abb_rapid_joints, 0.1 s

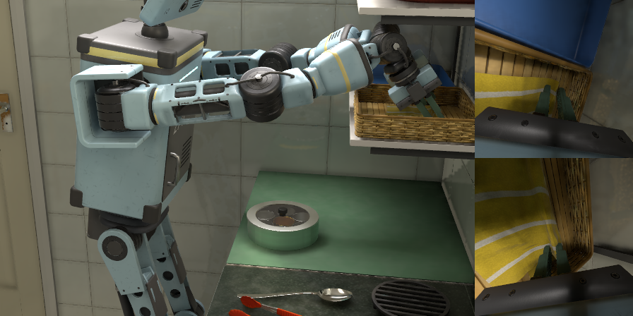R joints 102 0 -59 33 49 -76 -64, 732 -97 387, 61 3 -79, 79 4 62, 11. L joints 99 -17 -9 22 -16 -82 114, 724 108 388, 59 25 -77, 78 4 62, 15. Torso joints 516. Base. Camera 559 -1589 811, -19 92 -34, 98 20 0
T_ROB_R: MoveAbsJ [102.1,-0.2,-59.0,32.7,48.6,-75.7,-64.2], vmax, fine, tool0;
T_ROB_R: g_MoveTo 10.6;
T_ROB_L: MoveAbsJ [99.1,-16.5,-8.8,22.2,-16.2,-82.4,113.8], vmax, fine, tool0;
T_ROB_L: g_MoveTo 15.1;
Set_torso [515.9];
Set_base [0.0,0.0,0.0];

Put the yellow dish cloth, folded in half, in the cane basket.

T_ROB_R: MoveAbsJ [102.2,-0.2,-59.0,32.8,48.5,-75.7,-64.1], vmax, fine, tool0;
T_ROB_R: g_MoveTo 22.3;
T_ROB_L: MoveAbsJ [100.4,-16.7,-8.6,19.8,-16.0,-81.3,113.8], vmax, fine, tool0;
T_ROB_L: g_MoveTo 22.4;
Set_base [-0.2,0.0,0.0];
